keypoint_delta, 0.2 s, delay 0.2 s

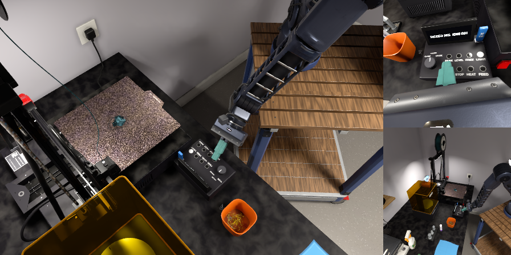R 86 964 499, -46 63 -62, -80 0 60, 0. Camera 1035, 0 84 54, 100 0 0

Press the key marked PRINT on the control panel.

R500513500
